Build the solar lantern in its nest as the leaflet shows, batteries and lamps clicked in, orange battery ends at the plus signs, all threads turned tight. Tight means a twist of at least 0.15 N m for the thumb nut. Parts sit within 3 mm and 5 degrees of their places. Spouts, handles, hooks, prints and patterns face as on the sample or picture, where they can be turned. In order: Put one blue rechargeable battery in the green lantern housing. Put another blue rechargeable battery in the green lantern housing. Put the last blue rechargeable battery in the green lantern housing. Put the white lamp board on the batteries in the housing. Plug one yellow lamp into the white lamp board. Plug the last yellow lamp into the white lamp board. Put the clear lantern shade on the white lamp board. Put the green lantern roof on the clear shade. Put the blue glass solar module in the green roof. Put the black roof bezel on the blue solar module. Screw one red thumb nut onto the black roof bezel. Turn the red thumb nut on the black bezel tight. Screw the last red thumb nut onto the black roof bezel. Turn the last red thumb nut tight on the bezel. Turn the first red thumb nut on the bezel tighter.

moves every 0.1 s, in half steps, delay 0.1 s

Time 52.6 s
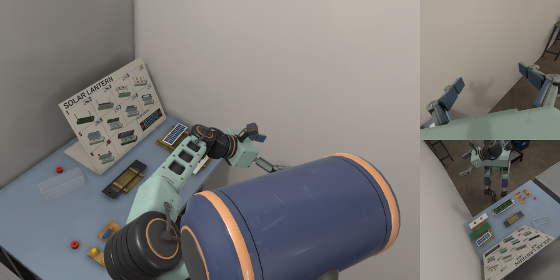C544 R579667405588537531538488408138e496618301

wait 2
R501502498497500501500
R502508496494500504500
R503514495493502506500e507490508
R503518493490502508500e508488510
R502522490484502510500e515480511
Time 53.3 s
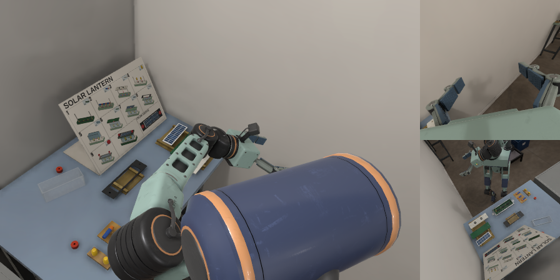C544 R579670404586542528537484409138e497616302

R502526486481502513500e522474515
R499532482479502517500e527470517
R498536481476502520500e531466519
R494538480472500522500e536464521
R489542475470498528500e543460522
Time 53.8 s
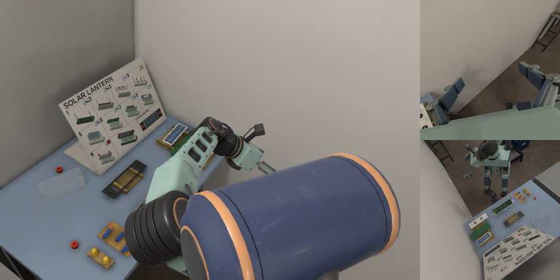C544 R579678400580558518539473412138e503610306

R484542473468498531500e549458523
R477540474467494533500e555456525
R469540472466490540500e562456524
R459536470467488544500e568456525
R450528470467484549500e574458525
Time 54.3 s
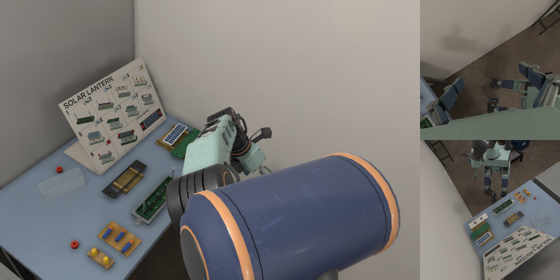C544 R571690391553585498558462427138e520597313

R443520471469480554500e580460523
R438508478473478558500e587464522
R437490493483478561500e595466519
R450466528501486560500e602470514
R495440583526510549500e605474506
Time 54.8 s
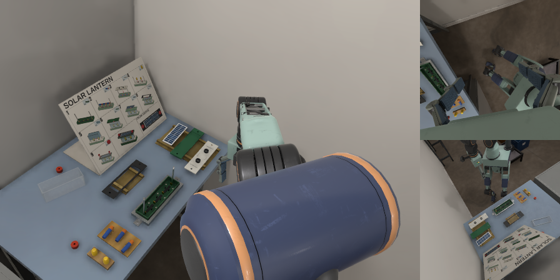C544 R556690388510599486583484446138e538588317

R550438616541542526500e599482499
R580472599538558504500e579488495
R572520553524556491500e553494496
R555550525517550486500e536498499
R538562513516544485500
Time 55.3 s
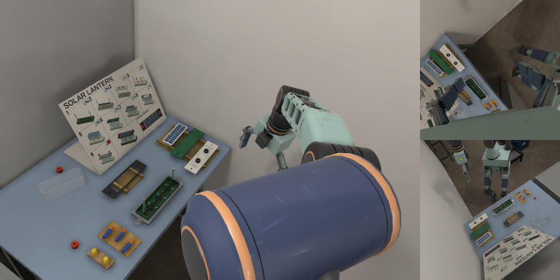C544 R569684409498599513558512419138e562584317

R524564511515540487500
R506562511515534491500e526502514
R482552511514522498500e518502517
R456536510508512502500e512502521
R441518508502504505500e509504524
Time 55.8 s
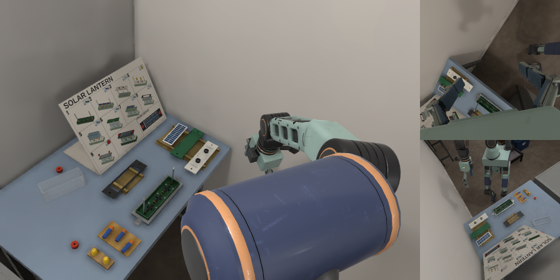C544 R570700412509597524533520408138e570584321

R432508508496496505500e504504524
R430504503494496504500e503506528
R429506500495496502500e498506528
R433508498493494501500e496506529
R434508494493494501500e493506530
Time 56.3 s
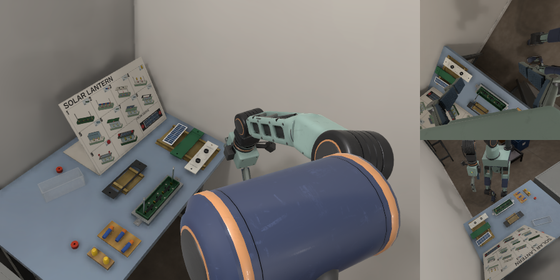C544 R550702412506598520535516408138e571586330

R435508492493496501500e489506528
R438508491494496499500e485506528
R441510490495494497500e481508527
R444512487495496497500e478508523
R448512485495496497500e477508522
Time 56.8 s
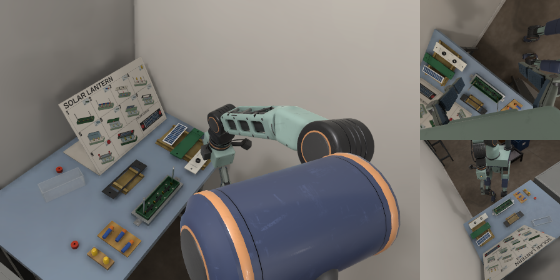C544 R534705410507599514539510408138e566588337

R449510486495496496500e475506521
R452510485495496496500e476508520
R455510484495496496500e473508516
R458510485496496494500e472508513
R463508485498498495500e474506512
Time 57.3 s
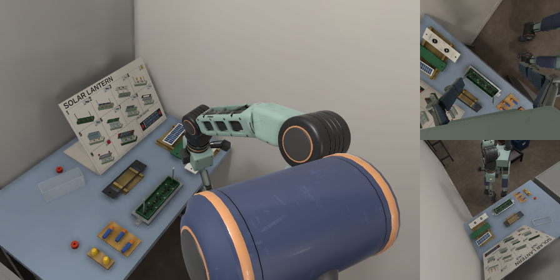C544 R522707406511599510542505409138e561589341

R465508486498498495500e476506509
R469508486498496495500e477506507
R471508487500496496500e478504505
R475506488500498496500e479502503
R479504488500498496500e481504502
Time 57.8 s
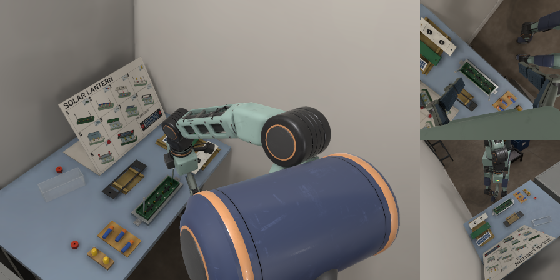C544 R514710402515598509545502410138e554591344

R483504490e484504501
R486504491501498498500
R487502494
R491502496499500497500
R495502497
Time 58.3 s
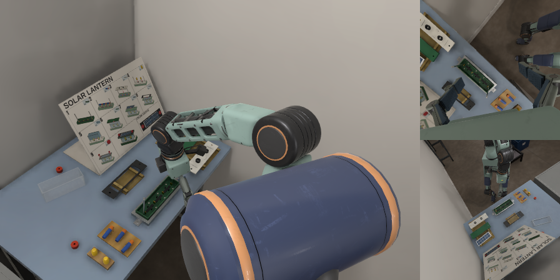C544 R509710400518598510546501411138e550592344

hold
hold
hold
B501499503
B506497512
B512493525
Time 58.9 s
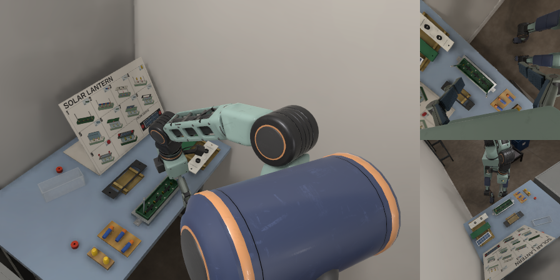C544 R509711400519598509546500411138e549592345

R499500502 B519489539
R500500500 B524486551
B529484560
B532482567
B535481572
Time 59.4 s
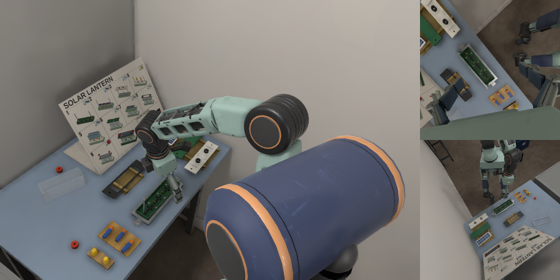C544 R498711401517598512559500419138e546592353

B536481574
B536482574
B535482573
B532483567
B528484559
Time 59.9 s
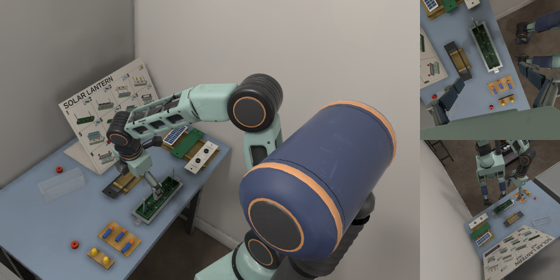C544 R476711399513598517581500441138e536592369

B523487549
B518490539
B512493527
B506496513
hold
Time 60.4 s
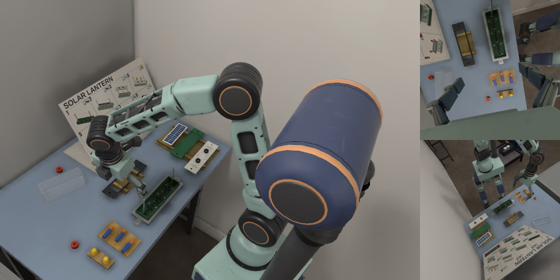C544 R466711395510598518589500454138e530592374

hold
hold
hold
R498488497500500500460
R494476490500500500460
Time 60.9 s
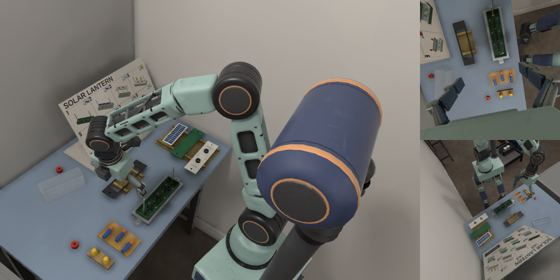C544 R466711395510598518588500453138e531592374

R482470464500500500460
R469476442500498500460
R462500430500496500460
R462528430500498500460
R468564445500498500460
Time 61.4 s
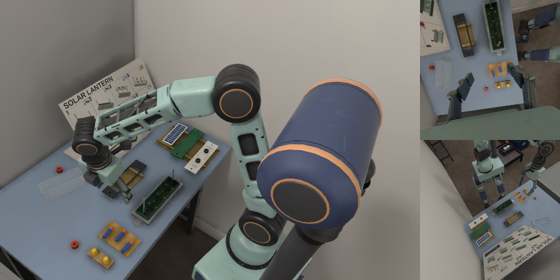C544 R460706385510598518589500455086e529592371

R479590464500496500460
R490604478500496500461
R493602488
R496588493499498503500
R499570498
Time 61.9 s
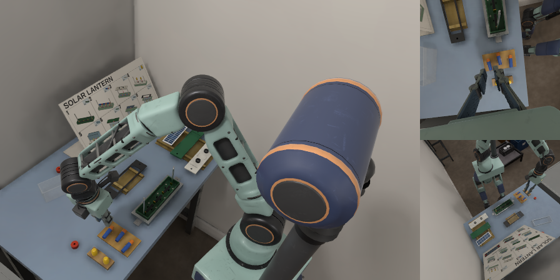C544 R455729375510598519590499457018e512602372

R502546499
R500526500
R500510500
R500504500
R500502500
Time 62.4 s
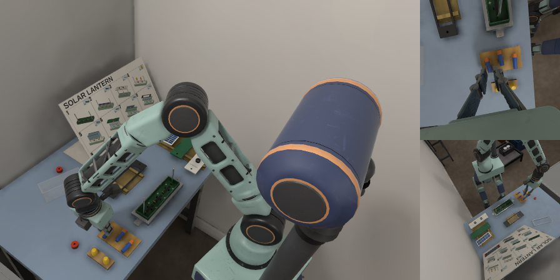C544 R454740375509598519590500457018e506607372

hold
hold
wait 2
R496512500
R494526501
R494536501500498500500
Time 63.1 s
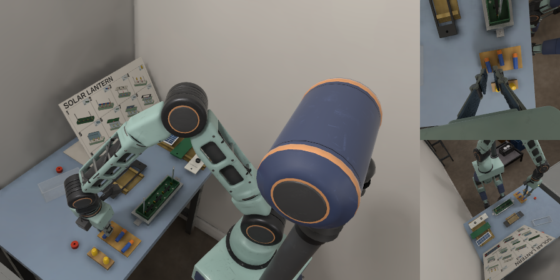C544 R454741375509598519590500457018e506608372

R498540501
R498534501
R500522500
R500510500
hold
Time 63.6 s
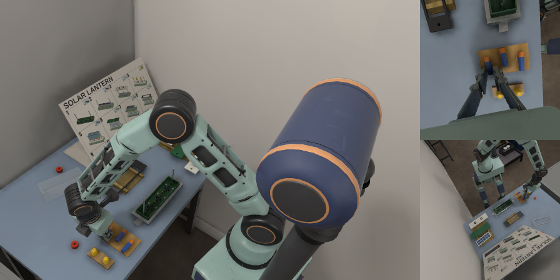C544 R453750375509598519591500458018e500613372

hold
R500500500500500500482
hold
hold
hold
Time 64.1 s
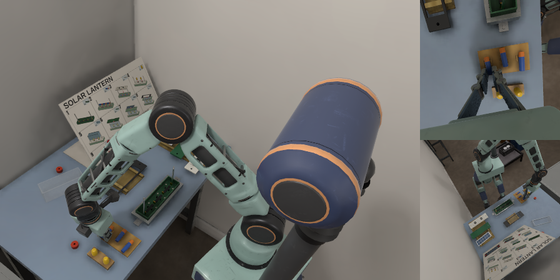C544 R453750375509598519591500458013e500613373

hold
hold
hold
hold
R500494500
R500482500
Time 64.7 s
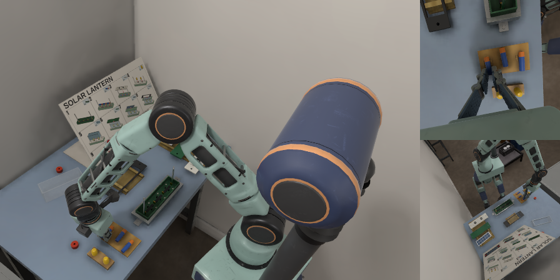C544 R453750375508598519591500458012e500613373

R503460505
R507432512
R514422531499502498500
R522430559499504498500
R533454580499506498500
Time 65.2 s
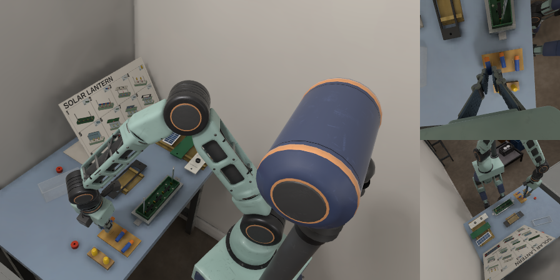C544 R455737378508598519591500458012e509605374

R543476593
R551492595502504499500
R559500590502506499500
R570500584500506500500
R579500577500504500500
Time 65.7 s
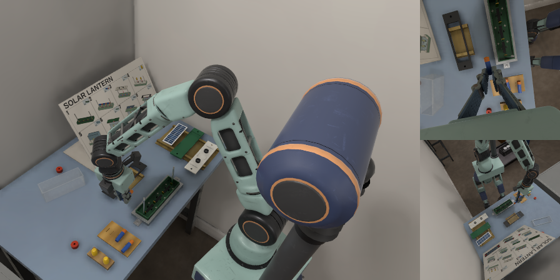C544 R469731404510598518588500453012e523598383

R585500566500504500500
R591502558502504499500
R588506548502504499500
R570514538502504499500
R547528526
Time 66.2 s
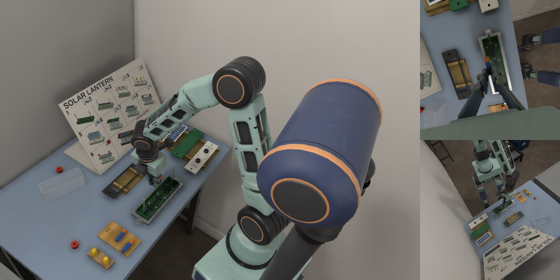C544 R490732419510598517587500450012e533595385

R524544514
R506544503
R499532498
R499518498
R498508501
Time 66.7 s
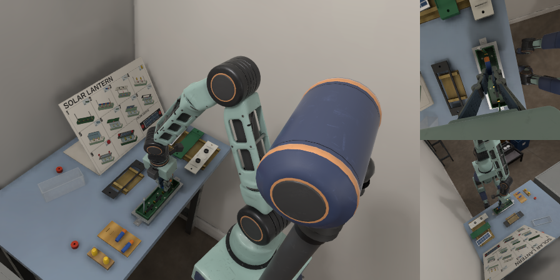C544 R497741422511598518586500449012e530598389

hold
R500500500
hold
R500500500
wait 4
R503508505
R503516510
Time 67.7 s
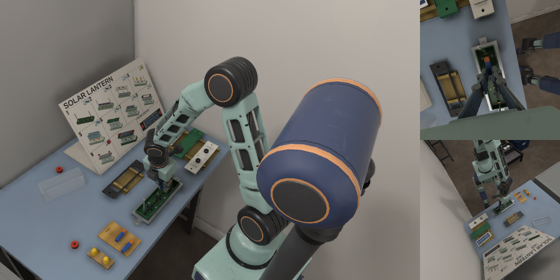C544 R496742423511598518586500449012e529598390

R502522508
R502522503
R500522500
R500520500501500497500
R500520500
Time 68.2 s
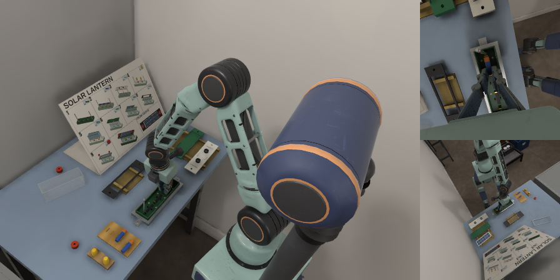C544 R497748424511598518586500449012e525601392

R501524502
R501518502
R500508500
R500506500
R500502500
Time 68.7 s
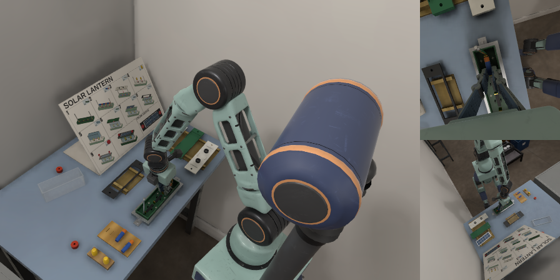C544 R497749424512597519586499449012e523603392

hold
hold
R500502500498500501510
R500502500498500501506
hold
hold
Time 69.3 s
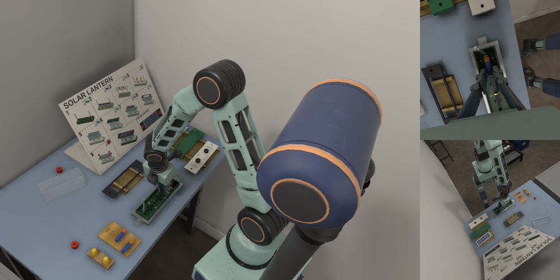C544 R497749424512598518586499449021e523603392

hold
hold
R500494500
R500482500
R499462498
R498436497
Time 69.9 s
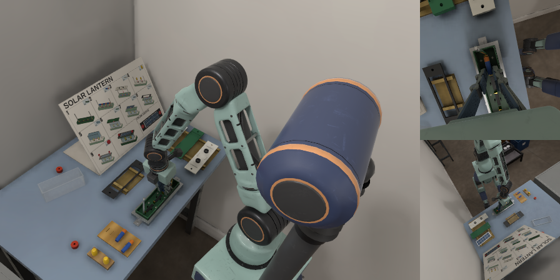C544 R497747424512598518586499449018e525602392

R491418484498498501500
R481410467
R468420449500496500500
R457440430
R450462418499496498500
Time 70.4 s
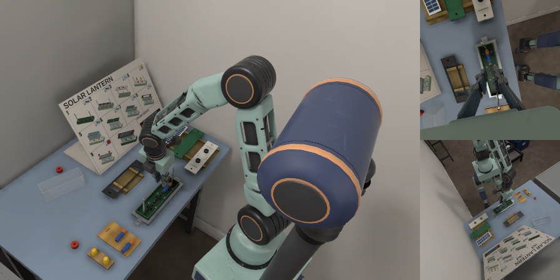C544 R492725416511598519587500451018e538591379

R443478410
R443492410498496501500
R443500410498496501500
R445508409498496501500
R443520410
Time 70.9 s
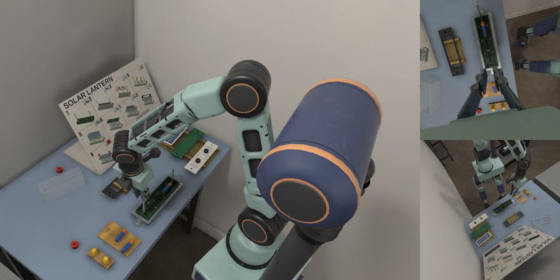C544 R479721394510598519589499454018e533591374

R450536418498496501500
R457556430
R468566449498498501500
R481564472500498500500
R491550489
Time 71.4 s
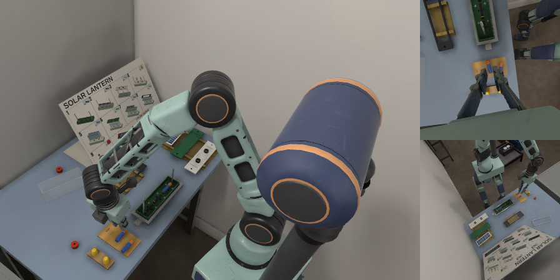C544 R466734373510598519590499456018e514601372

R498532497
R500518500
hold
R500504500
hold
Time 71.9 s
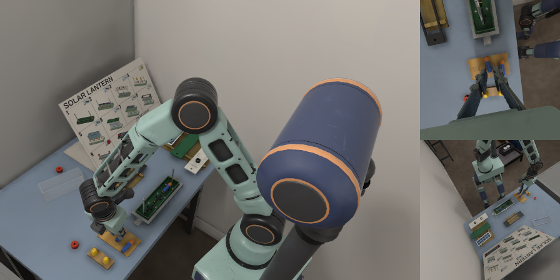C544 R465741372510598519590499456018e511603372

R500500500
hold
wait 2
R498512501
R495524503
R495534503499500503500
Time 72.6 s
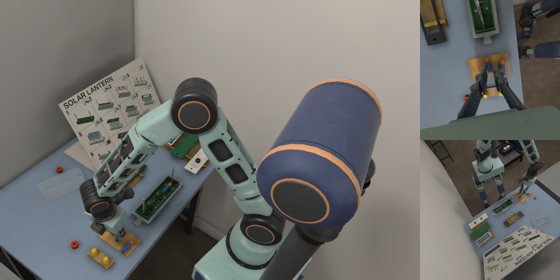C544 R465742372510598519590499457018e510604372

R497538502
R500532500
R500522500
hold
hold
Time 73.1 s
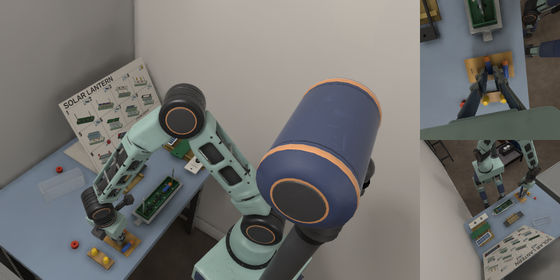C544 R464750373509598518590500456018e505608372

R500502500500500500482
hold
hold
hold
hold
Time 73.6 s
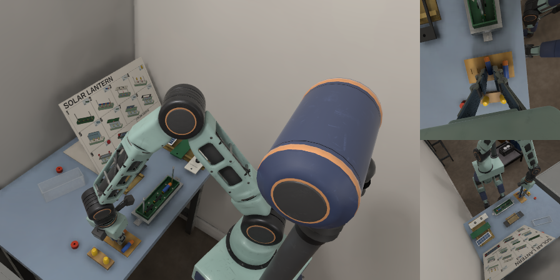C544 R464750373508598518590501457017e505608372

hold
hold
hold
hold
hold
